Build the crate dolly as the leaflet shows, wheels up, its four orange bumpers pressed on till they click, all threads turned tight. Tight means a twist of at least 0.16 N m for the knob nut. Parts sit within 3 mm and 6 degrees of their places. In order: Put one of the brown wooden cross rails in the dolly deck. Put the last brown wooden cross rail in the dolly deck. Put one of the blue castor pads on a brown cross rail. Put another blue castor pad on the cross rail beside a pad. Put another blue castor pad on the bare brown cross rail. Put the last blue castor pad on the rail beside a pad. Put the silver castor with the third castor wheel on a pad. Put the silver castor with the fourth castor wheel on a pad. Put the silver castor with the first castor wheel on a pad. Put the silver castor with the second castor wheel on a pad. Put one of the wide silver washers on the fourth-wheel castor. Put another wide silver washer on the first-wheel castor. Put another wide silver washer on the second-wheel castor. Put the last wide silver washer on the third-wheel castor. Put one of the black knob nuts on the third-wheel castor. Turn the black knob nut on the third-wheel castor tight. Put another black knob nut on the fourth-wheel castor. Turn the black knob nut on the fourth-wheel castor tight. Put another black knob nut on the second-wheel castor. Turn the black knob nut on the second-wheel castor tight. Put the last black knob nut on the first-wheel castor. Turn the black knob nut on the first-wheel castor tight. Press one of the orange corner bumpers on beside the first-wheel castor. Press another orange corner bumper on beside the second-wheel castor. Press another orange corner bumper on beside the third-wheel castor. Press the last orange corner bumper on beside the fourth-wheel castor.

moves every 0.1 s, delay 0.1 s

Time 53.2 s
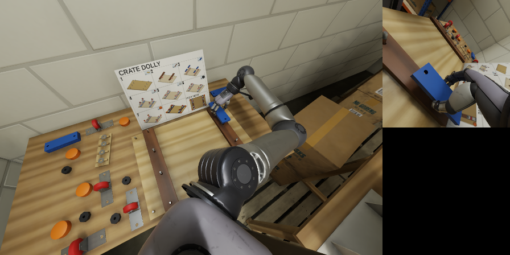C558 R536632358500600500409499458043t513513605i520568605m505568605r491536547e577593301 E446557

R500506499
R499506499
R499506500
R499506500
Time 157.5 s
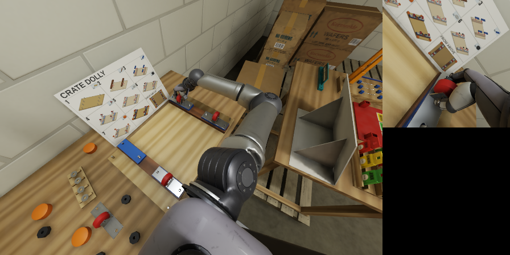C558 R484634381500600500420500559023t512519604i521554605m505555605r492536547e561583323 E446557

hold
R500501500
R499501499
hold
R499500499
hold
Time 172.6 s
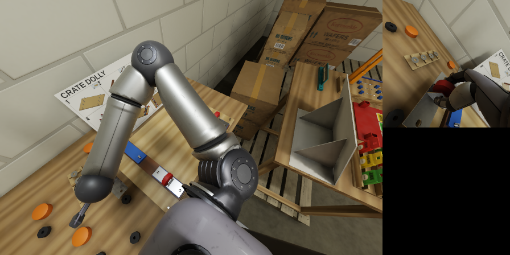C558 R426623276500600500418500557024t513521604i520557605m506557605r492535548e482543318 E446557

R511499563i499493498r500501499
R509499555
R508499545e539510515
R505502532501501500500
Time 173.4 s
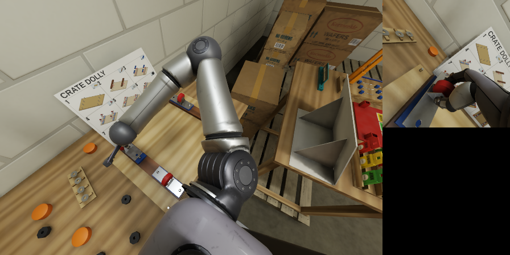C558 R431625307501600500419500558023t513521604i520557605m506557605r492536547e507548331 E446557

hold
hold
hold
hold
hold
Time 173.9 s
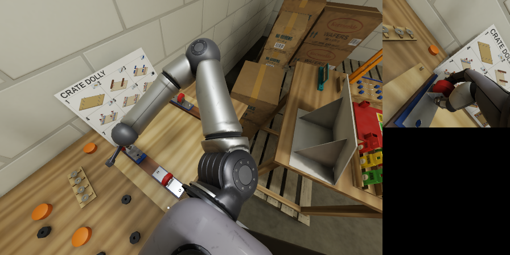C558 R431627307501600500419500558023t513521604i520557605m506557605r492536547e507549332 E446557

hold
R499499498
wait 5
R501499498499500501500
R501500498
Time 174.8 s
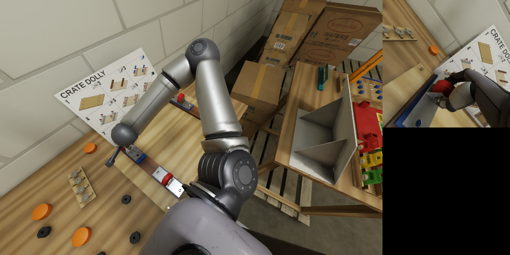C558 R431627307500600500419500558023t513521604i520557605m506557605r492536547e506548332 E446557

R501503498
R501505498
R500506498
R500505499
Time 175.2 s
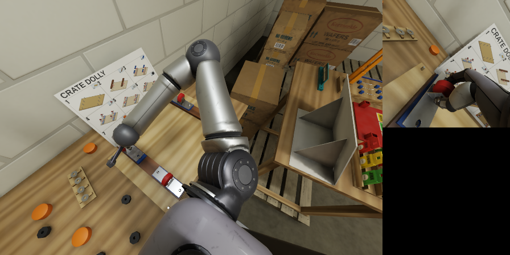C558 R432628307500600499419500558023t513521604i520557605m506557605r492536547e507549332 E446557

R500505499
R500505499
R500506499
R499505499
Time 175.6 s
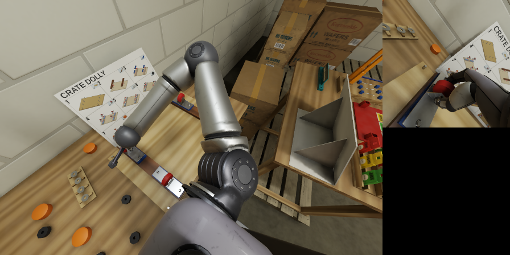C558 R432630307500600499419500558023t513521604i520557605m506557605r492536547e506550332 E446557

R499505498
R499504497
R499504498
R499503499
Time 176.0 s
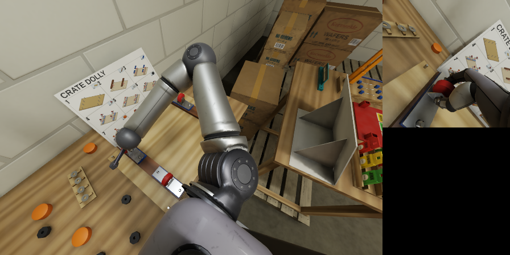C558 R431632307500600499419500558023t513521604i520557605m506557605r492536547e505551332 E446557

R500502500t502513497i499494499
R502502501
R502502501
R502502501
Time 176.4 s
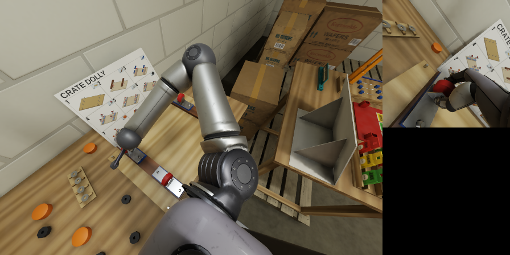C558 R431633307499600499419500558023t513521604i520557605m506557605r492536547e504552332 E446557

hold
R500501499
R499500498
hold
R499500498
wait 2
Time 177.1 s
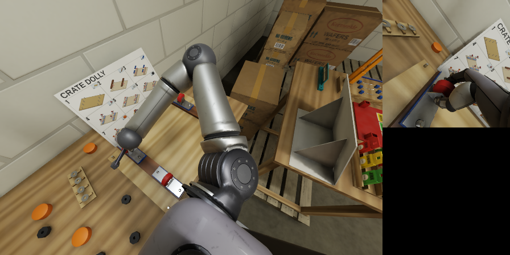C558 R432633307500600499419500558023t513521604i520557605m506557605r492536547e505552332 E446557

Rt501506499i500497499m500497499
Rt499500500i500499500m500499500
Rt500498500i500502500m500502500
Rt500497500i500503500m500503500
Rt500497500i500504500m500504500
Rt500493500i500508500m500508500r500499502
Rt500492500i500509500m500509500r500498505
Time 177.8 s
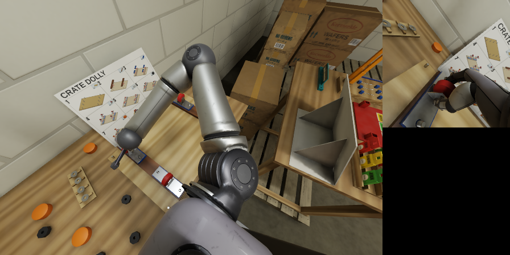C558 R432633307500600499419500558031t513517605i520561606m506561605r492536547e504552332 E446557

Rr500498506
Rr500499505
Rr500500504
Rr500500503
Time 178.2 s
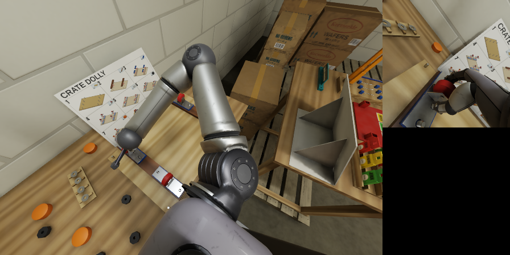C558 R432633307500600499419500558046t513510605i520568605m506569605r492534553e504552332 E446557

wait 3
R500499499
R500498499
hold
hold
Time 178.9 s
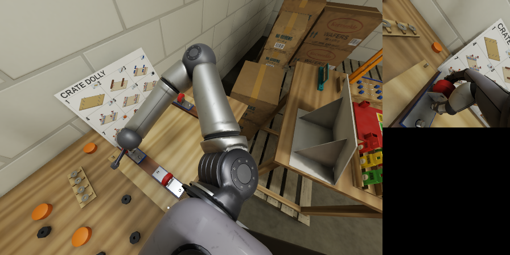C558 R432633307500600499419500558046t513510605i520569605m506569605r492534555e505552332 E446557

hold
R499498499
R499496499
R500493498501500499500
R500487498
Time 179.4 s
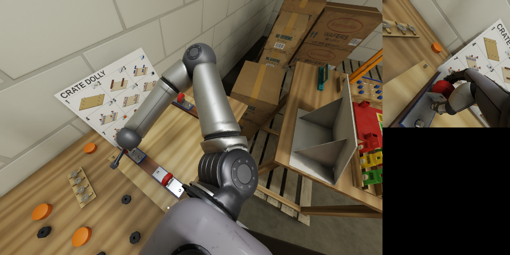C558 R431632307500600499419500558046t513510605i520569605m506569605r492534555e505552332 E446557

R500478498
R500475499
R500479499
R500487499
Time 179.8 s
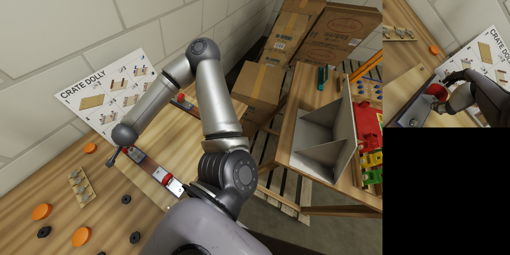C558 R432625307500600500419500558046t513510605i520569605m506569605r492534555e507548331 E446557

hold
hold
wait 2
Rt499498500i499503500m499496499
Rt499492501i497510501m498485491
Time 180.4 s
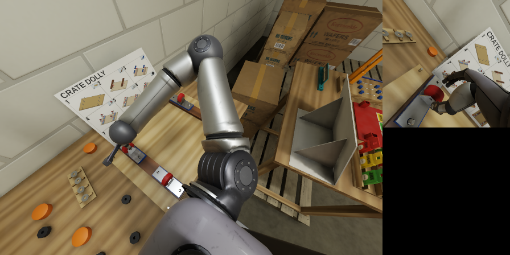C558 R432623307500600500419500558046t513510605i520569605m506569605r492534555e508546331 E446557

Rt500485500i495516500m499473477
Rt500483498i494517498m500473466
Rt500487498m502483467
Rm502494480
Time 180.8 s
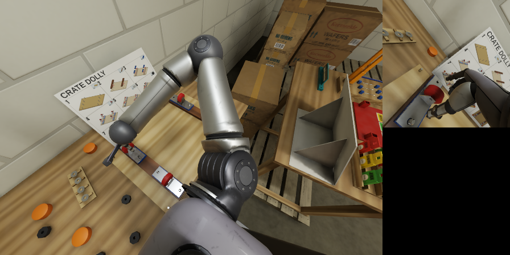C558 R432623307500600500419500558056t513495604i514586605m505540577r492534555e508547331 E446557

Rm500498494
Rm500500497
R499499498t500507501i499496501
R496499497500498501500t500511498i499490499
R492499494500495501500t500513494i499489496
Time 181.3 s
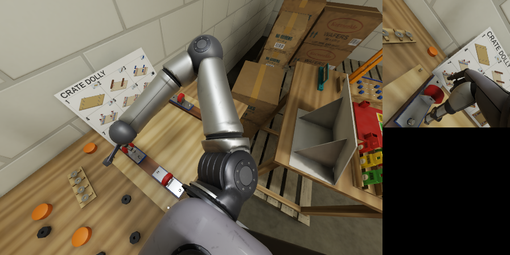C558 R432623307501600500419500558059t512491604i513588604m505537563r492534555e508546331 E446557

R485500489500489501500t500513488i500487488
R478500483500483500500t501510488i501489487
R469499477500476500500t501511492i501490491e478501495
R463499472500471500500t501507497i501497499
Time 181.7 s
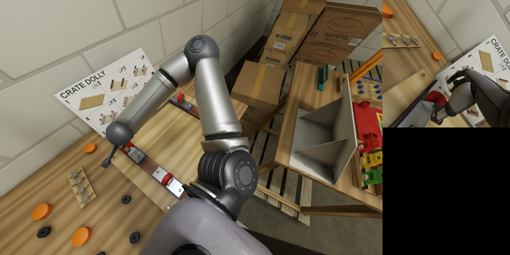C558 R427623304500600500413500549034t513508594i513571595m505537563r492534555e505546330 E446557

R458500469500467500500t500503499i500498499m500500499
R456500467500465500500t500503499i500497499m500499500
R454499467500464500500t500501499
R454499466500464501500t500504499i501495499m500500498r500500499e462505483
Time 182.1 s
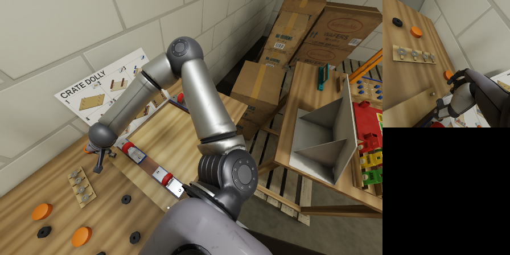C558 R414624294501600500401501514025t513514591i513566592m505537562r492534555e494546327 E446557

R454501467500464501500t500501500i500497500m500501500r500500501e462516485
R455504467500465501500t500499500i500499500r500500501e463531489
R456511468500465501500t500502500i500496500m500500499r500500499
R458520469500466501500t500499500i500499500m500500501r500500499
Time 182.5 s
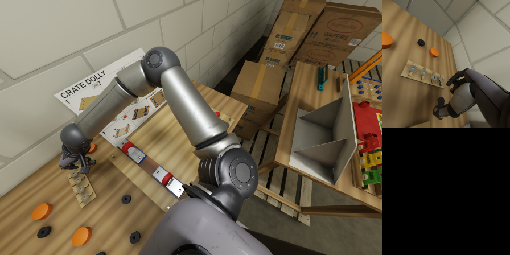C558 R398624283501600500404501471021t513516590i514562591m505537562r492534556e481550321 E446557

R463530472500469501500t500503500i500496500m500500499
R469536476500474501500t501500500i499502500m500500501r500500501
R478537483500482501500
R486533489500488501500i500503500
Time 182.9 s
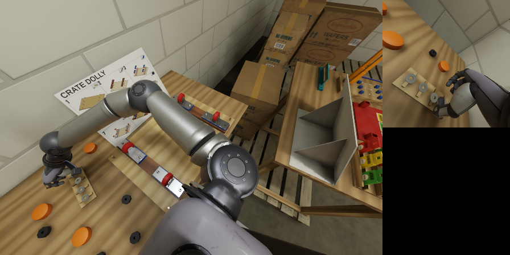C558 R385633273501600500421501438018t514517590i514559591m505537562r492534555e468569315 E446557

R493525494
R497517497t499500500
hold
hold
